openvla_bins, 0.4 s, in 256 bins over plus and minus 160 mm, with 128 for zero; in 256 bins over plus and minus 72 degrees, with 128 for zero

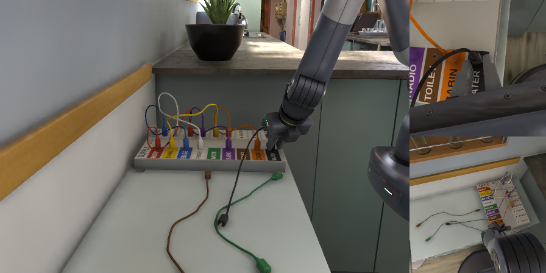R 187 22 1078, -18 56 81, 96 -9 27, 18. Base. Camera 383, 0 -96 -29

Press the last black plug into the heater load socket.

133 118 95 123 128 130 42 128 128 128
